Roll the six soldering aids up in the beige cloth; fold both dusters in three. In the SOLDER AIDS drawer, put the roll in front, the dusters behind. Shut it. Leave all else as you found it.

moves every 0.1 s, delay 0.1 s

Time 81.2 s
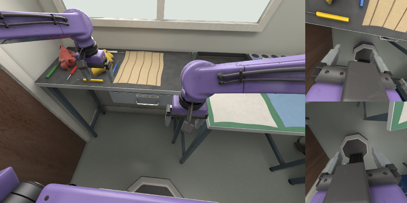C552 R527606303500600500600500492094e593518262 L443598352500600500600500491094e408523278 E505552

hold
E491498
E468493
E434486
E400478
E372472
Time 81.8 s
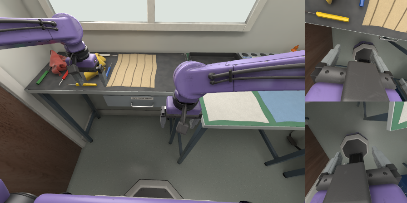C550 R516606305500600500600500506094e588519275 L426599342500600500600500506094e402523264 E497550

E358469
E359469
E375472
E404479
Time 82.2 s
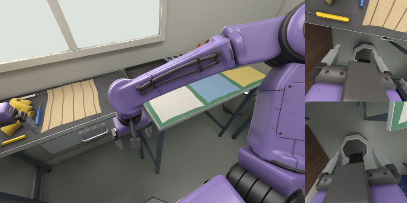C543 R474609300500600500582500558094e551521312 L378601284500600500582500558094e399526205 E465543

E441487
hold
hold
hold
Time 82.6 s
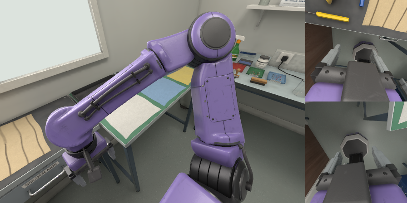C539 R456610290500600500564500577094e527523322 L368603249500600500564500577094e409527179 E450540

hold
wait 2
E503501
E519505
E547513
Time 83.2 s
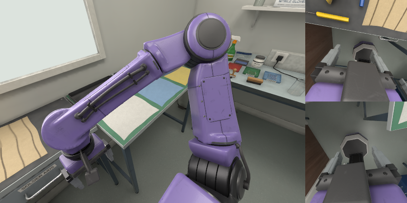C540 R457610291500600500564500576094e528523321 L368603251500600500565500576094e408527180 E451540

E582524
E615533
E639541
E651544
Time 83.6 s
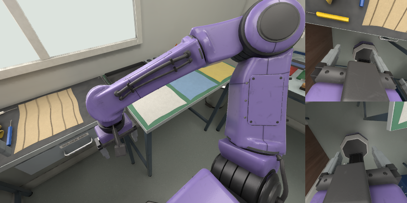C546 R484608304500600500589500546094e561520305 L387600300500600500589500546094e397525219 E473547

E648543
E631538
E602529
E565519
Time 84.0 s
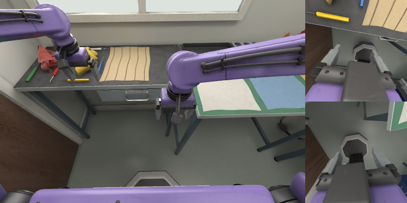C556 R530604303500600500599500488094e594517260 L448597355500600500599500488094e410521282 E508557

hold
hold
hold
hold
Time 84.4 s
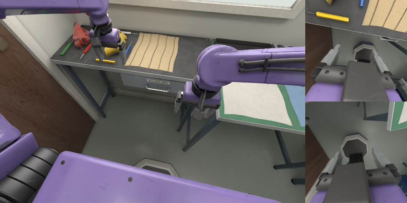C557 R535604301500600500598500480094e596516253 L458596359500600500598500480094e414521290 E512558

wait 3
R500496500e500496500 L500496500e500496500
R500489500e500489500 L500489500e500489500
R500480500e500480500 L500480500e500480500
R500471500e500473498 L500471500e500473499
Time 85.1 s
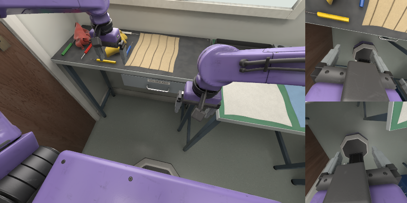C557 R535604300500600500598500480094e596516253 L458596359500600500598500480094e415521289 E512558

R500465499e500470497 L500465500e501470498
R500467500e500470498 L500466500e501470499
R500469500e500471499 L500468500e500471499
R500471500e500472500 L500471499e500472500
